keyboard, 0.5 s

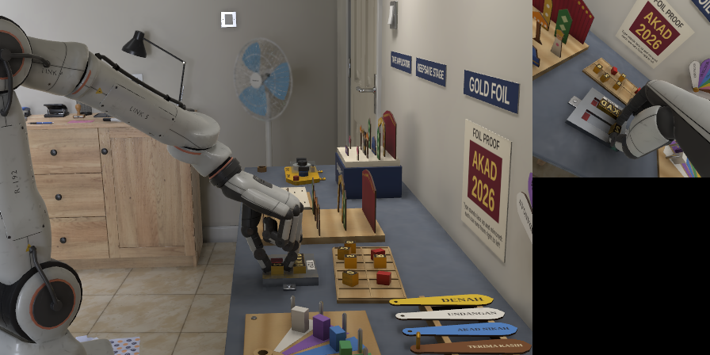R 7 459 1199, 5 100 -3, 100 -5 -2, 7, tips 25 47 176, 25 86 179, 9 64 89, -15 61 79, -31 59 72. Base. Camera 1298, -1 23 97, 100 3 0

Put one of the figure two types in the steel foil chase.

> a2 r4 w1 z3 thumb -2 -14 4 index 1 15 5
